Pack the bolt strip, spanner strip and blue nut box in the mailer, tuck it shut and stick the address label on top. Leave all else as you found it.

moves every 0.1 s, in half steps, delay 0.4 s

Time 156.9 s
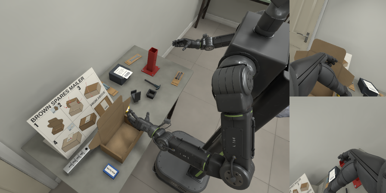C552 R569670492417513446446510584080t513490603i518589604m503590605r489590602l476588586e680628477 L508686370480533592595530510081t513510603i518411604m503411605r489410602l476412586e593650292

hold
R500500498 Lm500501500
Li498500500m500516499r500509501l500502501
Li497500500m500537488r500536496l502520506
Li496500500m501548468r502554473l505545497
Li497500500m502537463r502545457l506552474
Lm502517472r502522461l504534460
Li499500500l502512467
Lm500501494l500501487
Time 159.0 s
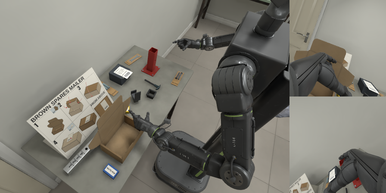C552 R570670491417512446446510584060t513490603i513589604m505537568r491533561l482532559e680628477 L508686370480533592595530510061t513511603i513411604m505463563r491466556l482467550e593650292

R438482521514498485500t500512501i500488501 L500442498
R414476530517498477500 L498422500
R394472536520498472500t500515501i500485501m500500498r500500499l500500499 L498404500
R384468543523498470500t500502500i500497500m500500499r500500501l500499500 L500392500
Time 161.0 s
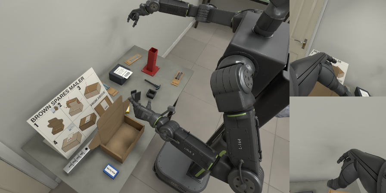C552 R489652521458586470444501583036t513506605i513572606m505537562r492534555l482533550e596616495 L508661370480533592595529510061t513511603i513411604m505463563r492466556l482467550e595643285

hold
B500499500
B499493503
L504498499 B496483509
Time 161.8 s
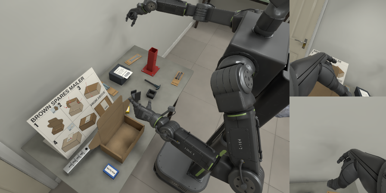C552 R487652521459587472444500583036t513506605i513572606m505537562r492534555l482533550e593615494 L509661370479532592595529511061t513511603i513411604m505463563r492466556l482467550e596643286

B489442530
B489439532
B489438532
B489439532
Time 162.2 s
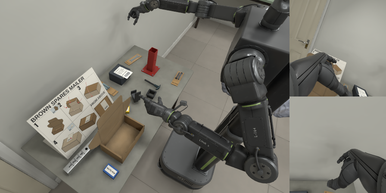C552 R491652526461587469439500579036t513506605i513572606m505537562r492534555l482533550e597615505 L522661377473533591594530517061t513511603i513411604m505463563r492466556l482467550e612642297

B489442530
B490448527
B492456523
B493465518
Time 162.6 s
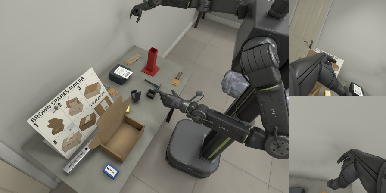C552 R495652534464587466431500573036t513506605i513572606m505537562r492534555l482533550e602615522 L540661389465533588592529526061t513511603i513411604m505463563r492466556l482467550e637642316

B495475513
B497486507
hold
hold
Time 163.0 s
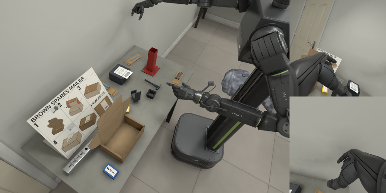C552 R498652541467587463426500567036t513506605i513572606m505537562r492534555l482533550e605615538 L554661400458533585590530533061t513511603i513411604m505463563r492466556l482467550e657643336

hold
hold
hold
hold
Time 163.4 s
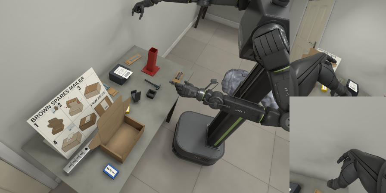C552 R498652543468587462424500566036t513506605i513572606m505537562r492534555l482533550e606615543 L557661402456533584589530535061t513511603i513411604m505463563r492466556l482467550e663642342

R504502501 L502502500
R502510498e498512498 L500512498e498514500
R500520498e498522498 L500522498e498524500
R500532498e498534498 L502532498e498536500
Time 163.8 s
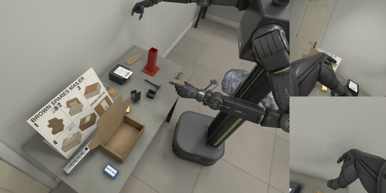C552 R498652542468587462425500566036t513506605i513572606m505537562r492534555l482533550e606615543 L557661402457533584589530535061t513511603i513411604m505463563r492466556l482467550e663642342

R502540498e498542500 L502540500e500544500
R502550498e498550498 L504550501e500550502
R504558501e499554496 L502560500e497554503
R502556500e499552496 L502556498e498552502
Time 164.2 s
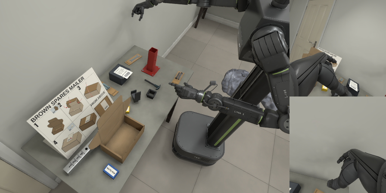C552 R498654542468587462425500566036t513506605i513572606m505537562r492534555l482533550e606617543 L557664402457533584589530535061t513511603i513411604m505463563r492466556l482467550e663644342

R502552498e498552498 L502554498e498552500
R502548498e498550500 L502550498e498552500
R502548498e498550500 L502550500e498552500
R502548500e498550498 L502550500e498552500
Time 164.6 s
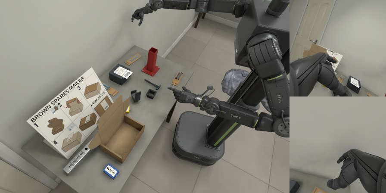C552 R498664542468587462425500566036t513506605i513572606m505537562r492534555l482533550e606625543 L557673402457533584589530535061t513511603i513411604m505463563r492466556l482467550e663653343

R502550500e498552498 L502550500e498552500
R502552500e498552498 L502552498e498552500
R502548498e498552500 L502548498e498552500
R502548498e498552500 L502550498e498552500
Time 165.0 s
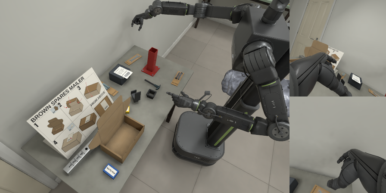C552 R498673542468587462425500566036t513506605i513572606m505537562r492534555l482533550e606634543 L557683402457533584589530535061t513511603i513411604m505463563r492466556l482467550e663662343

R502550498e498552500 L502550500e498554500
R502552500e498554498 L502554500e498554502
R502550500e498552498 L502550500e498552502
R502548500e500550498 L502550500e498550502
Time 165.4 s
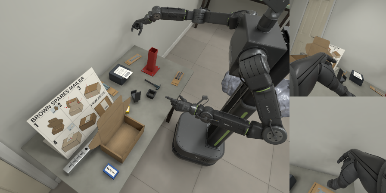C552 R498683542468587462424500566036t513506605i513572606m505537562r492534555l482533550e606644543 L557692402457533584589530535061t513511603i513411604m505463563r492466556l482467550e663671343

R502546498e500548500 L502546498e498548500
R502546498e500548500 L502546498e498550500
R502548498e500550500 L500548498e498552500
R502548500e500550500 L500550500e498552500
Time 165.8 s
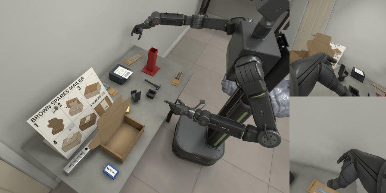C552 R498692542468587462425500566036t513506605i513572606m505537562r492534555l482533550e606653543 L557702402457533584589530535061t513511603i513411604m505463563r492466556l482467550e663681343

R502548500e498550498 L502550500e498552500
R502548500e498550500 L502548500e498550500
R502550498e498552498 L502550500e500552500
R502548498e500552500 L502548500e498552500
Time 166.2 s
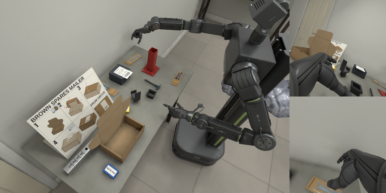C552 R498701542468587462425500566036t513506605i513572606m505537562r492534555l482533550e606662543 L557711402457533584589530535061t513511603i513411604m505463563r492466556l482467550e663690343

R502546498e500550500 L502546498e500552500
R502538500e500548502 L502540498e500550498
R502530500e500538502 L502532498e498540498
R502520500e500526500 L502520500e498528498
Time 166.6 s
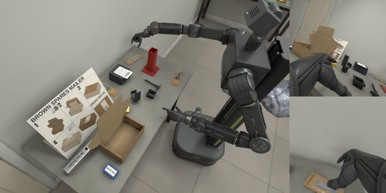C552 R498711542468587462425500566036t513506605i513572606m505537562r492534555l482533550e606671543 L557720402457533584589530535061t513511603i513411604m505463563r492466556l482467550e663699343

hold
hold
hold
R498526489
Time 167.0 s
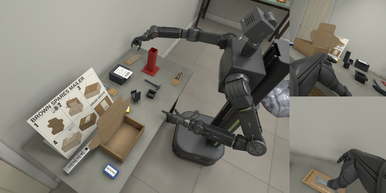C552 R498717542467587462425500566036t513506605i513572606m505537562r492534555l482533550e606680543 L557727402457533584589529535061t513511603i513411604m505463563r492466556l482467550e663708342

R494552480
R489570473
R489568473
R494546480
